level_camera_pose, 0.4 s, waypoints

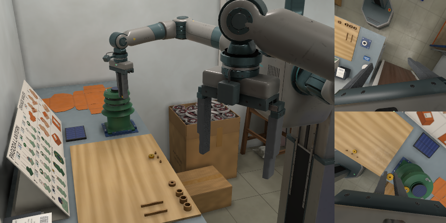R -220 543 1554, 1 100 0, -69 1 73, 23. L 121 332 577, 0 100 0, 75 0 -66, 128. Base. Camera 770, -1 38 93, 100 2 0
R445636638501600500431501573023 L530583394500600500575500434128 B500500500

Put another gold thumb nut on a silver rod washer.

R433626650500600500415500553000
